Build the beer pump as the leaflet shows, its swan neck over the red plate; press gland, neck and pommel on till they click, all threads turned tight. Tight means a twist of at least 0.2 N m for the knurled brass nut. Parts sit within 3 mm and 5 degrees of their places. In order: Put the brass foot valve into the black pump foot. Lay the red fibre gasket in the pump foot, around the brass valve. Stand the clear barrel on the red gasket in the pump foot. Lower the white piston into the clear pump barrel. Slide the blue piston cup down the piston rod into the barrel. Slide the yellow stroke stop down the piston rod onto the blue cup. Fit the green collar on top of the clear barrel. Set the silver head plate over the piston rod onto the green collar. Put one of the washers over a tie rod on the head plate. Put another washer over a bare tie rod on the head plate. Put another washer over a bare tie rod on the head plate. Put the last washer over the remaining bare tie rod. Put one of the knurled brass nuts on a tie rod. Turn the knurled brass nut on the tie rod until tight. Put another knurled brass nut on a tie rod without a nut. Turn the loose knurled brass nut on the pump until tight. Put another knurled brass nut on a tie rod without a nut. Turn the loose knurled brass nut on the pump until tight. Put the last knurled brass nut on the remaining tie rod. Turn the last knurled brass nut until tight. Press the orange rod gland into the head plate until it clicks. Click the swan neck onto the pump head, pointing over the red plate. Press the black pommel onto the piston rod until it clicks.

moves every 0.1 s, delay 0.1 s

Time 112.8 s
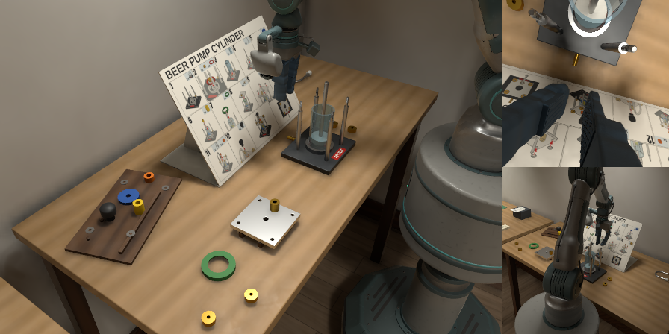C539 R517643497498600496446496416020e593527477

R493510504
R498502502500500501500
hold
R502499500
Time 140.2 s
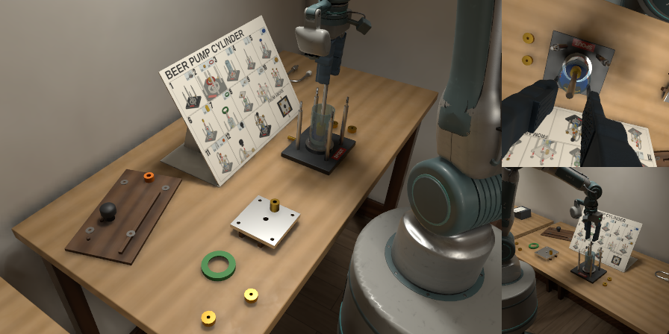C539 R542618479499600499444499417032e576516398

R475502458499499501500
R472505455498499501510
R472511454
R473517456498499501506
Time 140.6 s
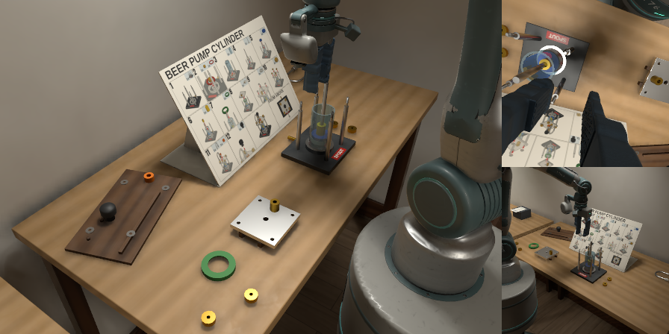C539 R531619462498600497445497417042e578515390

R473521457
R473523457498500502506
R474524457498499502500
R475524458498499502506
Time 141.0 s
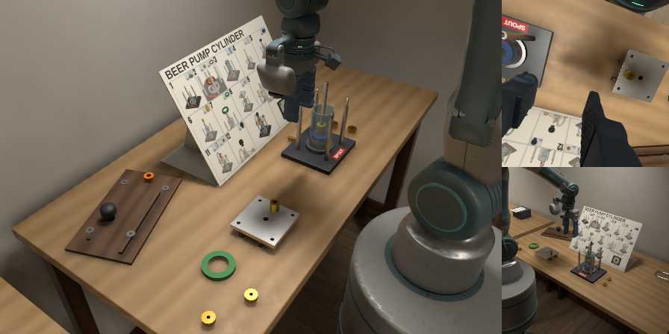C539 R520628445497600496446495416054e576514388

R474524458
R474524458498500502506
R474523458498499502500
R474524458498499502506
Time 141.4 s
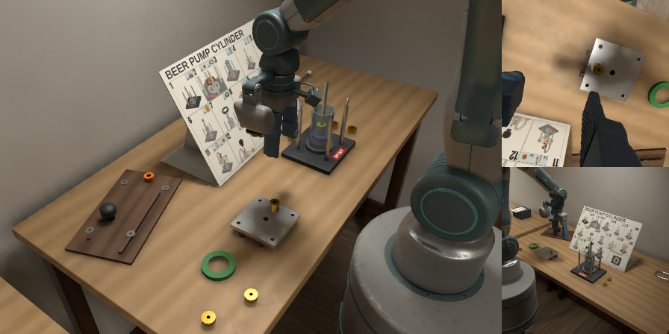C539 R509638427496600494447493416066e571515389

R474524458498499501500
R474524458498499501503
R474524458498499502500
R474524458
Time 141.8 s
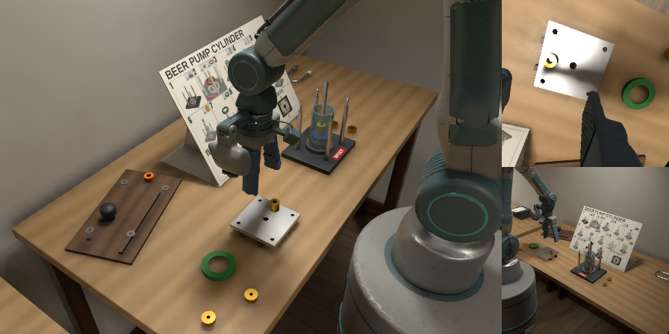C539 R498649410496600492448491415075e560517389

R474524459498500502500
R474524459
R475524460498499502500
R476523462498499502500
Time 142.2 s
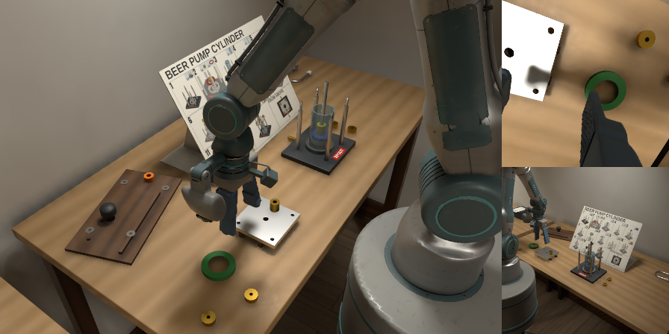C539 R487659392495599491449490415075e547521386

R481520469
R486515478498500501500
R493508489
hold
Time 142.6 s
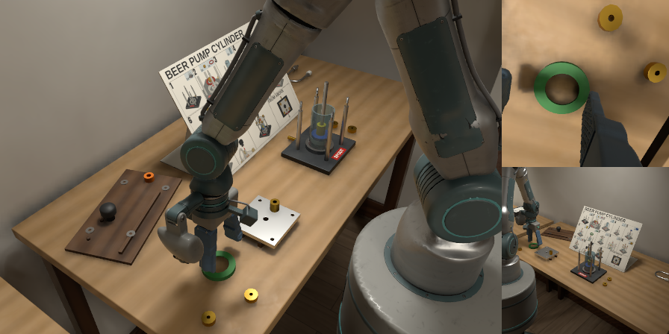C539 R480667381494599489449488415075e538525383

hold
hold
hold
hold
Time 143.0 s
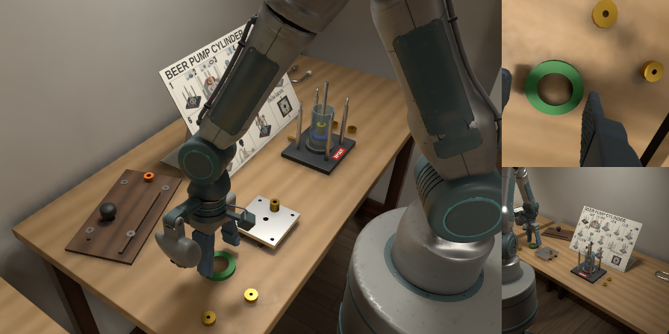C539 R479667381493599488449487415075e538525384

hold
R502499501
hold
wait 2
R501504499
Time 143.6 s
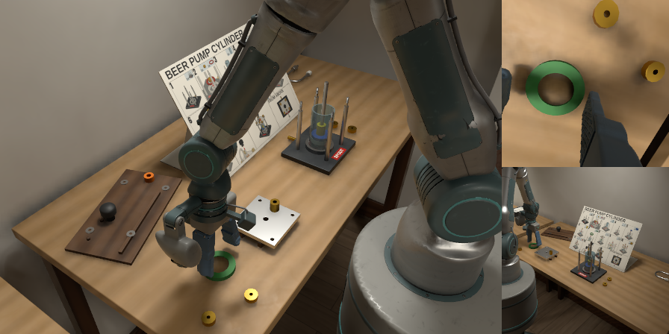C539 R479667381493599488449487415075e538525384

R502509499
R502512499
R502510500
R501506500
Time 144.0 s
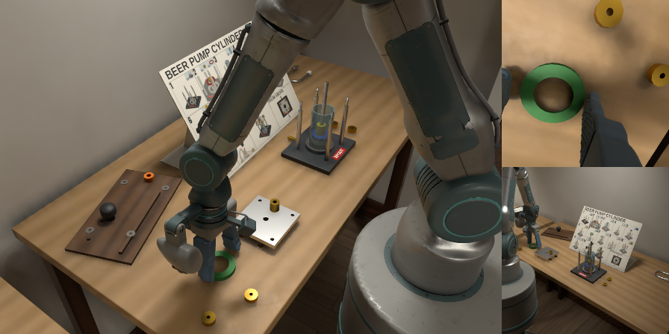C539 R480672380494599488449487415075e534527384

hold
hold
R502498500500500501485
hold
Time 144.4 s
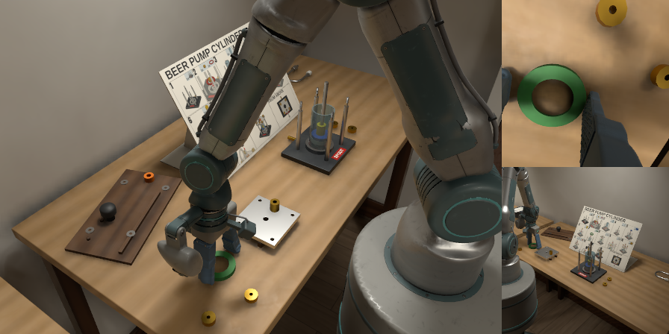C539 R480673380493599488449487415072e533528384

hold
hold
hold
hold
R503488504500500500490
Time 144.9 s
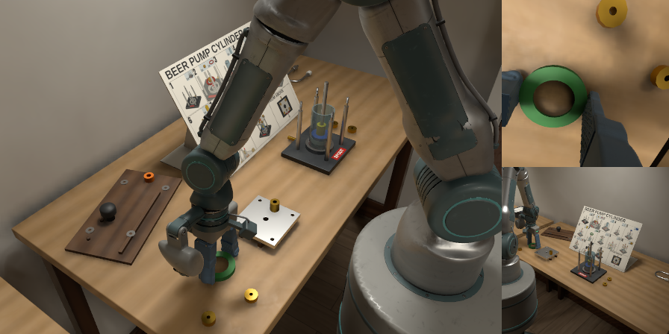C539 R480673380493599488449486415066e534528384

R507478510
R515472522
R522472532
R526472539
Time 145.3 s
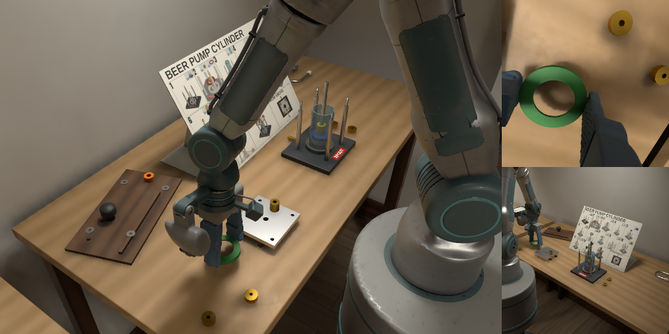C539 R485663389492599488450486415067e545522387

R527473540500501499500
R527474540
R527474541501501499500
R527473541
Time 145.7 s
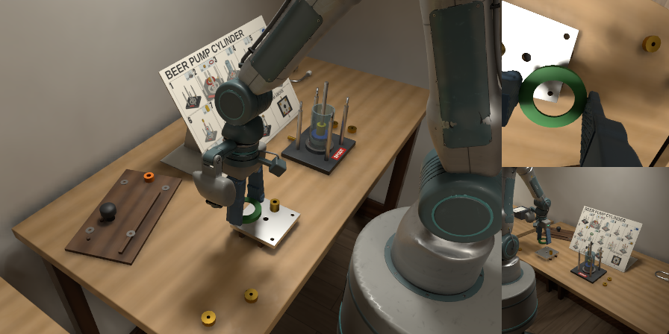C539 R494653403492599487449485415066e556518390

R527473541501501499500
R527474541
R526474541501501499500
R526474540
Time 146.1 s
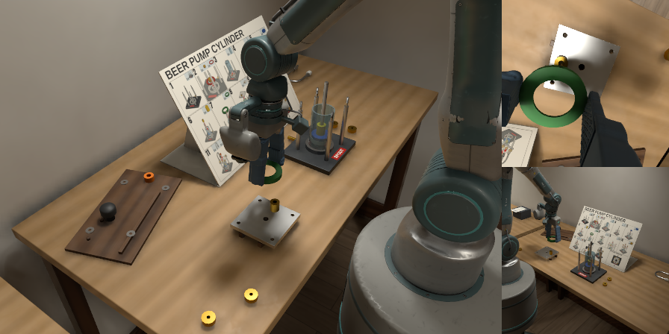C539 R506641423492599488448486416066e570515390

R527473541
R527473541501501499500
R526474541
R526474541500501499500
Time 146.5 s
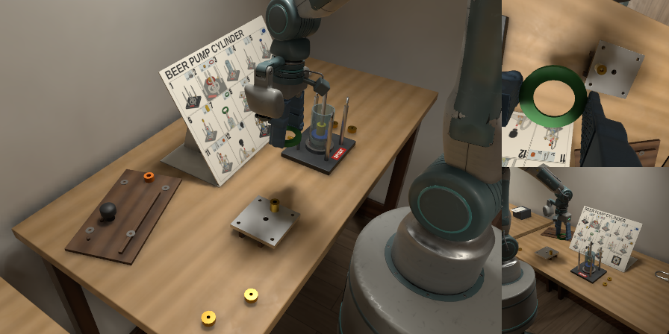C539 R517630440492599488447486417066e576515389

R527474541
R527474541
R527474541501501499500
R527478542
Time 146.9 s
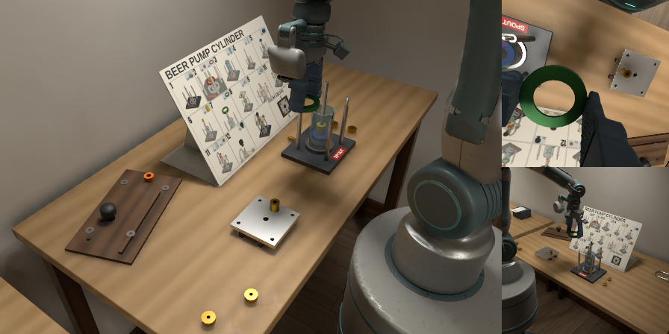C539 R528620457492599488446486417066e577515392

R527483543501501500500
R526490540
R523497535
R516510524
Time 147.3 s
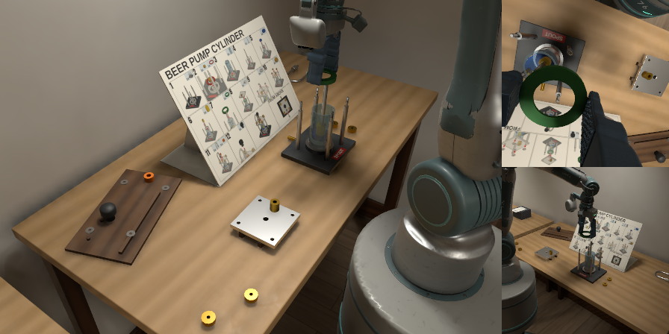C539 R538615474492599488445486418066e577516400

R509523513
R503537504501501499500
R501544500
R500540498
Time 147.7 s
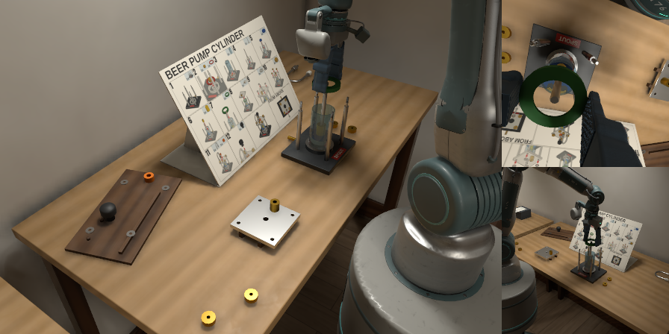C539 R541629478493599489444486418066e574518408

R500529499
R500514499
hold
hold
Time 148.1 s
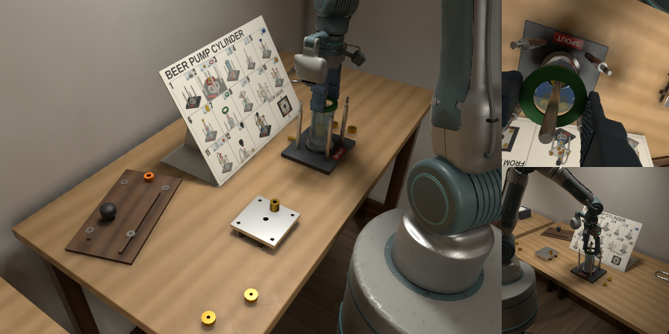C539 R541638478492599489444487418066e573520412

hold
R500499498
R500500498
R500501499
R501502499
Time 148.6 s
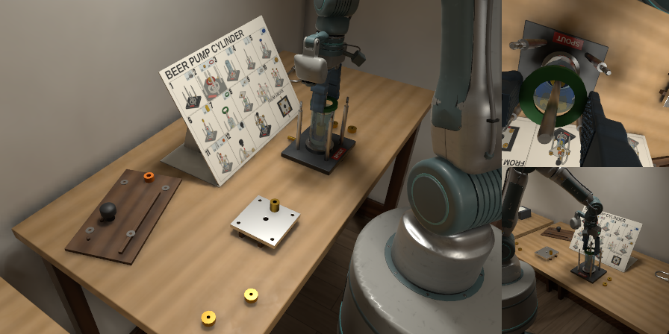C539 R541638478492599489444487418066e573520412

R501503499499500500500
R501503498
R500503498
R500503498
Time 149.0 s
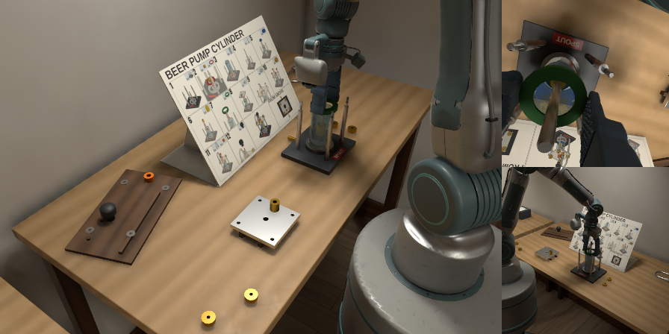C539 R541639478492599488444486418066e572520413

R500503499
R500503499
R500503499
R500503498
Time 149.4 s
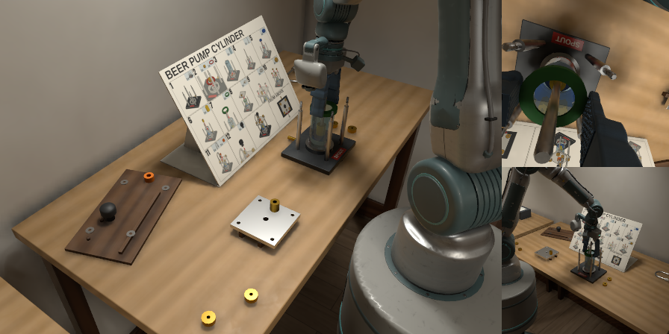C539 R541641478492599488444486418066e572521414

hold
hold
R500499499
hold
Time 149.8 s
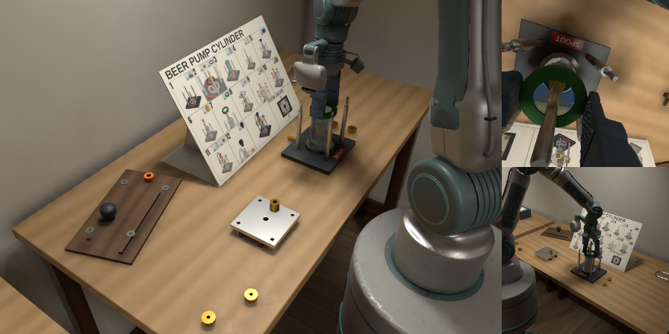C539 R541642478492599488444486418066e572521414

hold
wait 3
R501499498500500500510
R501499498500500500506
hold
